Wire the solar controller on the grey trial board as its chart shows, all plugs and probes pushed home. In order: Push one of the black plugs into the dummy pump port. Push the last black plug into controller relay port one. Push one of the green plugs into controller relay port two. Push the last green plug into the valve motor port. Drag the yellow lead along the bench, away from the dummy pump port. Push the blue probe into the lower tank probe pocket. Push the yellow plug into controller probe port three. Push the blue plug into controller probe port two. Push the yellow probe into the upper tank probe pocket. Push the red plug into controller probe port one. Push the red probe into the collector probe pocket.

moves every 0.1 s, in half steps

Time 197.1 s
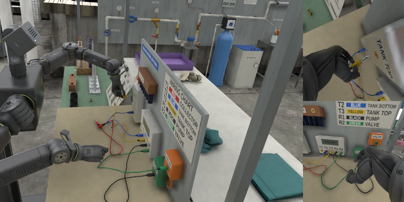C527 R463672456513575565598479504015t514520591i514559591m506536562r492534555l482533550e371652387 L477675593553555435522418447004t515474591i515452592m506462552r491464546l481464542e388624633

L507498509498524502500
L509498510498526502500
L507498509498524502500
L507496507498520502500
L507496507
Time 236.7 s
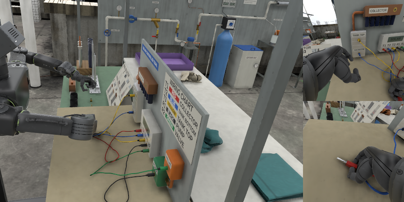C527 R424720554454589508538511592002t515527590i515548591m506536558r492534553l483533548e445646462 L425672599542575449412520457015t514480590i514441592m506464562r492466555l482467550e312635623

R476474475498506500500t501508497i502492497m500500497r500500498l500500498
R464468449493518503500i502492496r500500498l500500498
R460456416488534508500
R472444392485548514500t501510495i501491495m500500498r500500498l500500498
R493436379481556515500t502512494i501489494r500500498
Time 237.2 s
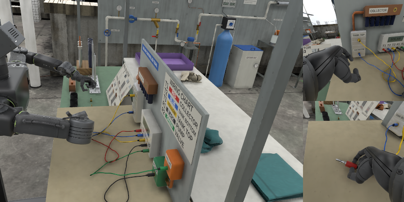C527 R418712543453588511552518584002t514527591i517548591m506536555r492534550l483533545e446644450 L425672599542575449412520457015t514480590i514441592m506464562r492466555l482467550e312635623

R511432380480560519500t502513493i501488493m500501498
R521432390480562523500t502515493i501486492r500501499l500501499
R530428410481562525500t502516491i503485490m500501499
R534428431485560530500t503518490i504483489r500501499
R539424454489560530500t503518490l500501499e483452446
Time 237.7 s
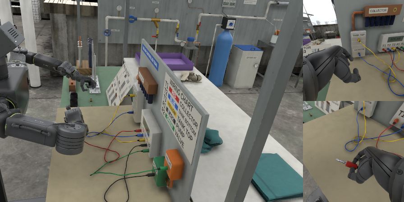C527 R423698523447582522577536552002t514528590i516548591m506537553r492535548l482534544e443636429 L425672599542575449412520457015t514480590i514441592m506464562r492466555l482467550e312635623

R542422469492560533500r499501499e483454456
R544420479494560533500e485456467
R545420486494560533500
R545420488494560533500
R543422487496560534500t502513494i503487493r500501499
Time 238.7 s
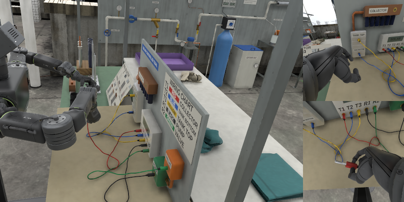C527 R442666519451558565564575482002t512528590i518548592m506538553r491536546l482535543e438622419 L425672599542575449412520457015t514480590i514441592m506464562r492466555l482467550e312635623

R573420523513560529500t504516492i500485491e501474516
R580420530518560527500t504517490i501484489e504476523
R587420538520560526500e507482528
R590422540522560524500e508480534
R590422544523560522500t505517491
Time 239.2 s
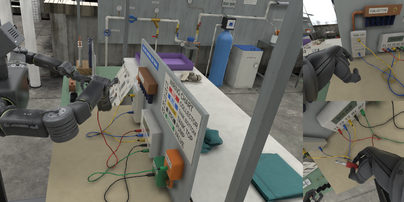C527 R460649526473541587537588470002t512528590i516548591m506538553r491536546l482535543e439617424 L425672599542575449412520457015t514480590i514441592m506464562r492466555l482467550e312635623

R590422544524562523500
R590420544524562523500
R586428543523556520500
R581440538517546517500
R572458531512534512500
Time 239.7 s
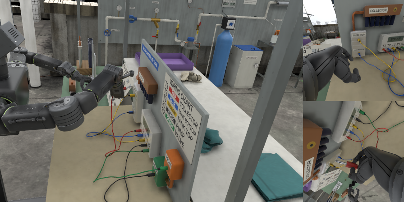C527 R479634536505525597511596474002t512528590i516548591m506538553r491536546l482535543e441613434 L425672599542575449412520457015t514480590i514441592m506464562r492466555l482467550e312635623

R561476521
R549488513
R533496506
R522498504502502498500t505515492i503485490
Rt504510495i502489494
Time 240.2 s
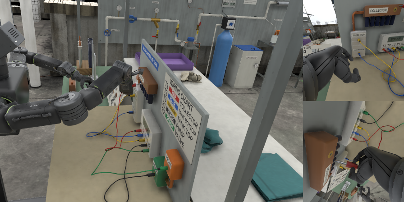C527 R490631540513523597506597476002t512528590i516548591m506538553r491536546l482535543e442613441 L425672599542575449412520457015t514480590i514441592m506464562r492466555l482467550e312635623

R502498498t503508497i501492496
hold
hold
Rt502509496
R500498498500502502500
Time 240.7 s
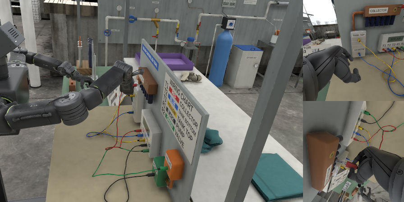C527 R490631540513522597506597477003t513527591i515548592m506538553r491536546l482535543e442613442 L425672599542575449412520457015t514480590i514441592m506464562r492466555l482467550e312635623

R504500499497502508500
R508500499495504515500
R510502500495504517500
R512500500495504517500
R513500498
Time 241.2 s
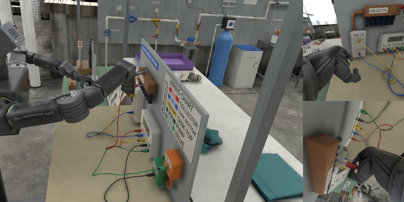C527 R492631540513526596497597474003t513527591i515548592m506538553r491536546l482535543e443613446 L425672599542575449412520457015t514480590i514441592m506464562r492466555l482467550e312635623

R510500500499500508500
R512500500
R514500500
R512498500
hold
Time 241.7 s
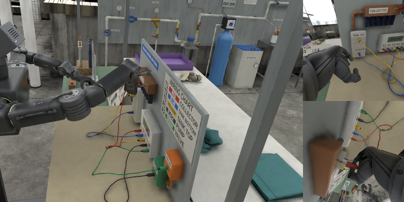C527 R495631541512527595493596473003t513527591i515548592m506538553r491536546l482535543e443614450 L425672599542575449412520457015t514480590i514441592m506464562r492466555l482467550e312635623

hold
hold
hold
R506498501t502512495i502490494
R514500502t502512494i502489493
R518500503
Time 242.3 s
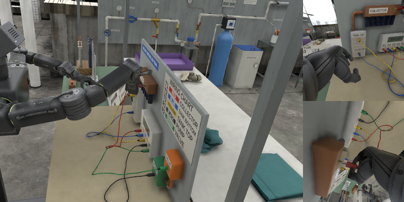C527 R496631541512527595493596473003t513527591i516548592m506538553r491536546l482535543e443614452 L425672599542575449412520457015t514480590i514441592m506464562r492466555l482467550e312635623

R516498501
R514498500t502514493i500487492
R512498500t503516491i500485490
R510498500t503518490i501483488
R510498500t504520488i503481486
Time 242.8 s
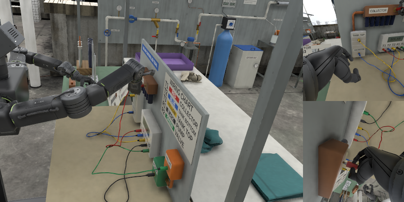C527 R499631542512527595493596473002t512528590i516548592m506538553r491536546l482535543e443614455 L425671599542575449412521457015t514480590i514441592m506464562r492466555l482467550e312635623

R510500500t505522487i504480484
R512500500t506523486i505479483
R514500500t506522487
R514498498
R514498498
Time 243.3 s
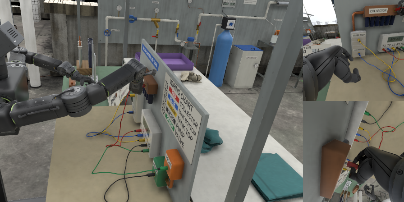C527 R501631542512527595493596473001t512528590i515548591m506538553r491536546l482535543e443615458 L425671599542575449412521457015t514480590i514441592m506464562r492466555l482467550e312635623

R514498498
R514498498
R513498498
R513498498
R514500498
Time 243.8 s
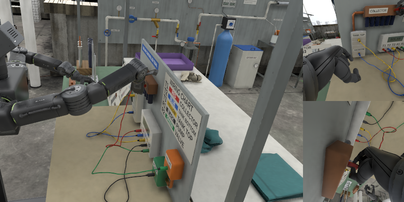C527 R502631543512527595493596473001t512529590i515548592m506538553r491536546l482535543e443615460 L424671599543575449412521457015t514480590i514441592m506464562r492466555l482467550e312635623

R516500499
hold
R514500498
hold
hold
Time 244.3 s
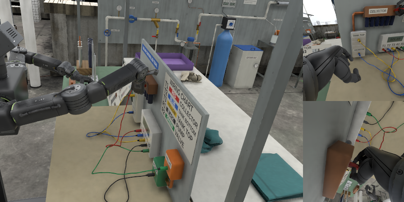C527 R503631543512527595493596473001t510529589i515548592m506538553r491536546l482535543e442615462 L424671599543575449412521457015t514480590i514441592m506464562r492466555l482467550e312635623

hold
R505500495t506516491i504483489
R497500493t502506498i501493497
R495500493t500499500i500499500
R495500491t500499500i500501500
R489496480t501499499i500502499
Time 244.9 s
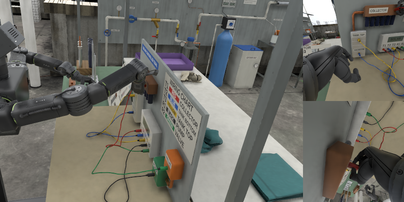C527 R503631542513527595493596474004t509527590i515550592m506538553r491536546l482535543e443615460 L425672599542575449412520457015t514480590i514441592m506464562r492466555l482467550e312635623

R476490461t501498499i500502499
R443484433t500495499i499506499m500500501r500499501l500500501e497484392
R410484411498498498500t502492501i499509500m500499505r500497503l501498502
R392496398494490487500t503495501i499507500m500500505r500499504l500499503
R393514390488482474500t503498501m500500505r500499503l501498504
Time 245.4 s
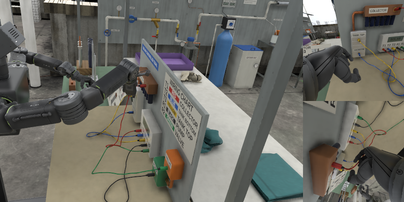C527 R492629530513528595496596472015t511520590i514558592m506537557r492534549l482533545e441612438 L425672599542575449412520457015t514480590i514441592m506464562r492466555l482467550e312635623

R417532392483472460500t502500501m500500505r500500505l500499505
R443544397480466452500
R461552400477464447500t501500500m500500503r500500504
R469554401475462445500
R471552401475462443500
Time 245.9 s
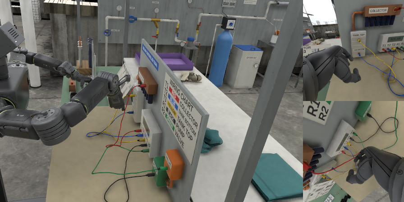C527 R479638509504538592534587463015t514520590i514559591m506537562r492534555l482532549e433616413 L425672599542575449412520457015t514480590i514441592m506464562r492466555l482467550e312635623

R471552401475462443500
R471552401475464443500e438534412
R470552403475464443500e430536413
R470552403475464443500
R470552403475462443500
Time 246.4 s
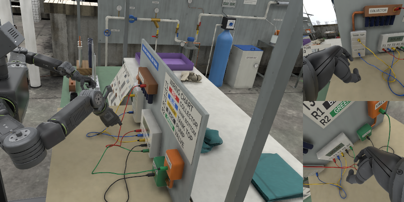C527 R474649489499553585574558465015t514520590i514559591m506537562r492534555l482532549e420623394 L425672599542575449412520457015t514480590i514441592m506464562r492466555l482467550e312635623

R470554403475462445500
R470552403475464445500
R470554405475464443500
R470552405475464443500
R470552405475464443500
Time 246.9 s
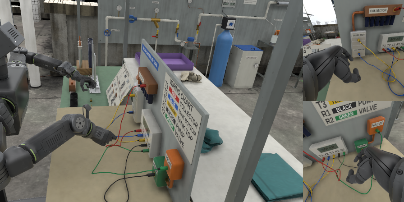C527 R468661469503566575597518481015t514520590i514559591m506537562r492534555l482532549e400634380 L425671599542575449412520457015t514480590i514441592m506464562r492466555l482467550e312635623

R470552405477464445500
R474546416480470452500
R478538431483474458500
R482528450487482469500
R488520465492486478500
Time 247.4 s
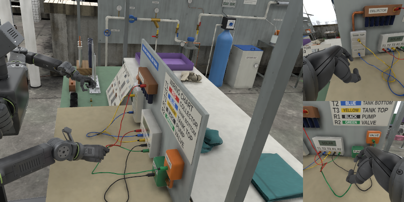C527 R464670453511574567599484501015t514520590i514559591m506537562r492534555l482532549e379640374 L425671598542575449412520457015t514480590i514441592m506464562r492466555l482467550e312635623

R491512480494492487500
R496504489
hold
hold
hold
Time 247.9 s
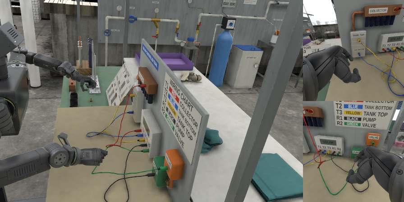C527 R463671450513575565598479505015t514520590i514559591m506537562r492534555l482532549e376640374 L425671599542575449412520457015t514480590i514441592m506464562r492466555l482467550e312635623

R498500500
hold
hold
hold
hold
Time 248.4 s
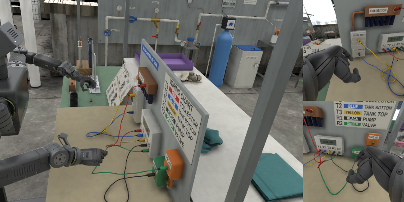C527 R463671450513575565598479505015t514520590i514559591m506537562r492534555l482532549e376640374 L425671599542575449412520457015t514480590i514441592m506464562r492466555l482467550e312635623

hold
hold
hold
hold
hold
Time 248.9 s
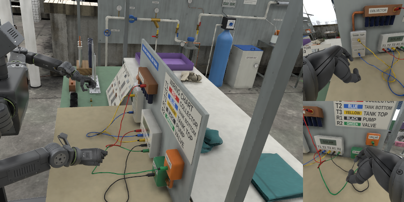C527 R463671450513575565598479505015t514520590i514559591m506537562r492534555l482532549e376640374 L425671599542575449412520457015t514480590i514441592m506464562r492466555l482467550e312635623

done
